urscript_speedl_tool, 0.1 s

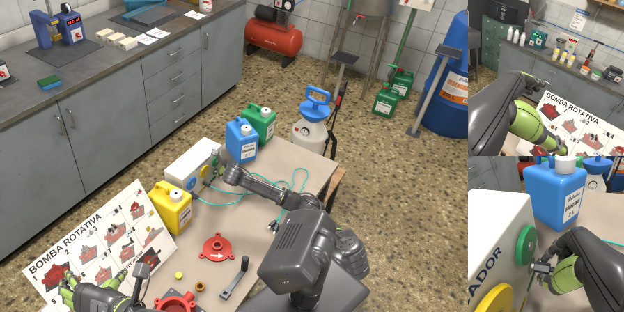R -10 1120 1153, -50 79 35, 58 1 81, 8, tips 11 31 124, 16 62 125, 7 45 62, -10 43 56, -22 42 51. L -271 775 463, -25 52 82, 97 18 19, 96, tips 15 12 123, 21 -106 124, 4 -106 125, -13 -107 122, -28 -104 102. Base. Camera 1180, 3 66 75, 100 -4 0

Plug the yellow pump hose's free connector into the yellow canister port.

speedl(in_tool([-0.044, 0.002, -0.031, -0.21, 0.00, 0.26]), a=5) # right
rq_move(215) # right
set_thumb([0.000, 0.000, 0.000]) # right
set_index([0.000, 0.000, 0.000]) # right
set_middle([0.000, 0.000, 0.010]) # right
set_ring([0.000, 0.010, -0.010]) # right
set_little([-0.010, 0.010, -0.010]) # right
speedl(in_tool([0.000, 0.000, 0.000, 0.00, 0.00, 0.00]), a=5) # left
rq_move(0) # left
set_thumb([0.000, 0.000, 0.000]) # left
set_index([0.000, 0.000, 0.000]) # left
set_middle([0.000, 0.000, 0.000]) # left
set_ring([0.000, 0.000, 0.000]) # left
set_little([0.000, 0.000, 0.000]) # left
set_base([0.000, 0.000, 0.00])
